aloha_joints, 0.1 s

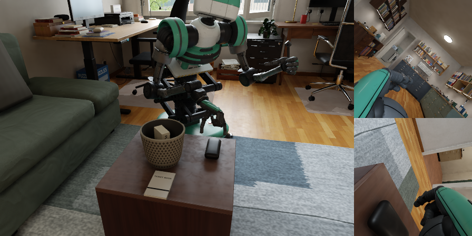R joints 14 15 0 131 14 -63 -46, 556 -240 544, 43 -39 -82, 70 71 3, 59, tips 15 -4 124, 15 97 125, 7 44 74, -10 40 66, -21 39 59. L joints 41 17 -4 112 98 -48 20, 601 54 811, -9 -99 5, -96 8 -28, 96, tips 15 12 123, 21 -106 124, 4 -106 125, -13 -107 122, -28 -104 102. Torso joints 11. Camera 1265 -852 1071, -77 46 -45, 52 85 -1
[0.716, 0.289, -0.067, 1.960, 1.702, -0.840, 0.341, 1.00, 0.015, 0.012, 0.123, 0.021, -0.106, 0.124, 0.004, -0.106, 0.125, -0.013, -0.107, 0.122, -0.028, -0.104, 0.102, 0.242, 0.257, 0.001, 2.288, 0.241, -1.099, -0.809, 0.61, 0.015, -0.004, 0.124, 0.015, 0.097, 0.125, 0.007, 0.044, 0.074, -0.010, 0.040, 0.066, -0.021, 0.039, 0.059, 0.011]

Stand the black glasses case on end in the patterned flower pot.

[0.717, 0.289, -0.067, 1.961, 1.702, -0.839, 0.343, 1.00, 0.015, 0.012, 0.123, 0.021, -0.106, 0.124, 0.004, -0.106, 0.125, -0.013, -0.107, 0.122, -0.028, -0.104, 0.102, 0.178, 0.224, -0.033, 2.276, 0.187, -1.023, -0.814, 0.61, 0.016, -0.004, 0.124, 0.015, 0.097, 0.125, 0.007, 0.044, 0.074, -0.010, 0.040, 0.066, -0.021, 0.039, 0.059, 0.011]
